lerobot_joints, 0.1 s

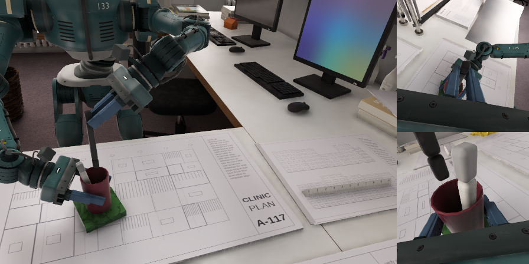R joints 67 11 -77 32 -32 52 -94, 664 5 80, 25 92 -32, 97 -26 1, 62. L joints 94 20 -87 53 131 -57 127, 651 7 271, 21 -79 -57, -97 -25 0, 13. Torso joints 316. Camera 1194 34 597, -78 30 -56, 31 95 8
{"right_j1.pos": 67.3, "right_j2.pos": 11.2, "right_j3.pos": -76.6, "right_j4.pos": 32.1, "right_j5.pos": -31.8, "right_j6.pos": 52.0, "right_j7.pos": -94.5, "right_grip.pos": 56, "left_j1.pos": 93.6, "left_j2.pos": 20.3, "left_j3.pos": -86.7, "left_j4.pos": 53.2, "left_j5.pos": 131.1, "left_j6.pos": -57.0, "left_j7.pos": 126.9, "left_grip.pos": 12, "t1.pos": 316.3}

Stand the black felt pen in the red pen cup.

{"right_j1.pos": 67.3, "right_j2.pos": 11.2, "right_j3.pos": -76.7, "right_j4.pos": 32.0, "right_j5.pos": -31.9, "right_j6.pos": 52.1, "right_j7.pos": -94.5, "right_grip.pos": 51, "left_j1.pos": 93.0, "left_j2.pos": 20.7, "left_j3.pos": -86.7, "left_j4.pos": 54.0, "left_j5.pos": 130.8, "left_j6.pos": -56.4, "left_j7.pos": 126.8, "left_grip.pos": 0, "t1.pos": 316.3}
